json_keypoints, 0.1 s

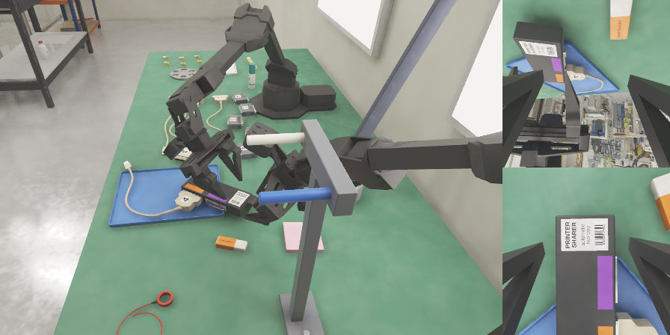R 274 31 69, -44 26 -86, 57 82 -4, 66. L 237 131 109, 54 -39 -74, 54 84 -5, 66. Camera 307 602 552, -11 -79 -60, -99 12 2
{"right": {"points": [326.4, 0.1, 172.0, 249.4, -3.8, 70.5, 298.5, 66.5, 66.8]}, "left": {"points": [171.3, 177.3, 198.1, 259.8, 166.8, 107.0, 213.5, 94.4, 110.9]}}

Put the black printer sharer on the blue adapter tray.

{"right": {"points": [325.2, 0.7, 170.7, 245.8, -1.0, 71.1, 296.7, 67.7, 66.2]}, "left": {"points": [171.4, 177.5, 198.1, 259.8, 166.6, 106.9, 213.6, 94.5, 111.0]}}
